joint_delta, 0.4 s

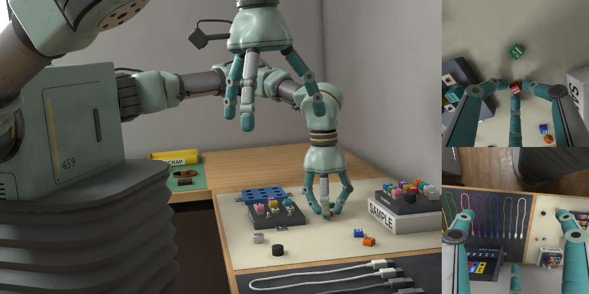R joints 116 15 -87 89 -108 124 125, 452 -18 286, 0 0 -100, 0 100 0, 142, tips 0 -82 147, 71 41 147, -71 41 147. L joints 96 61 -108 104 -117 92 51, 467 359 16, 0 0 -100, 82 58 0, 29, tips 0 22 147, 19 -11 146, -19 -11 147. Torso joints 279. Base. Camera 662 -716 374, -37 91 -18, 93 36 -9

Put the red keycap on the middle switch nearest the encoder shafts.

L500500500500500500500489t500494500i496502500m506502500 B500500500
